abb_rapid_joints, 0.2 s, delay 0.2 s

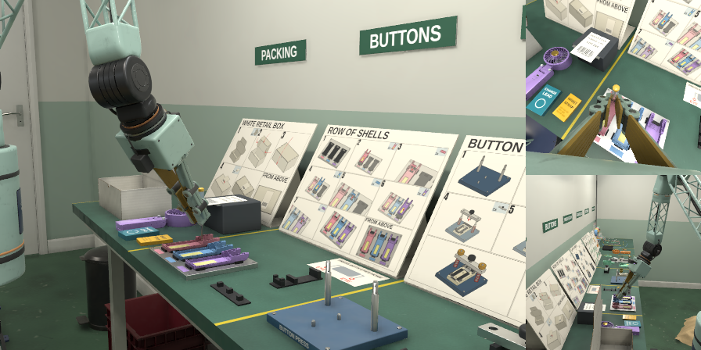R joints 67 45 124 74 36 -160, 449 -496 887, 52 23 -82, 38 -93 -1, 11. Torso joints 160. Camera -4 -1572 1142, 49 86 -15, 87 -50 0
MoveAbsJ [67.0,44.6,124.5,74.4,36.3,-160.0], vmax, fine, tool0;
g_MoveTo 10.7;
Set_torso [159.8];

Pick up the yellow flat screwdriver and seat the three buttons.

MoveAbsJ [67.0,45.0,124.5,75.1,36.1,-160.9], vmax, fine, tool0;
g_MoveTo 0.0;
